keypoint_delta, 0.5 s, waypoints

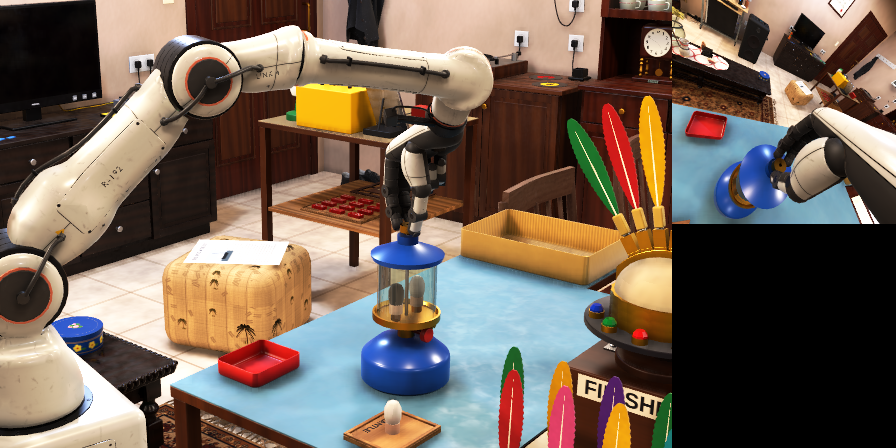R 122 481 1604, 0 100 -1, -36 1 93, 19, tips 22 45 176, 34 86 178, 9 83 178, -14 61 80, -31 59 72. Camera 1549, 0 29 96, 100 0 0

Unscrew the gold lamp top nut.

R500499499479500486520500513t500494500i500507500m500509501r500499502l500499502
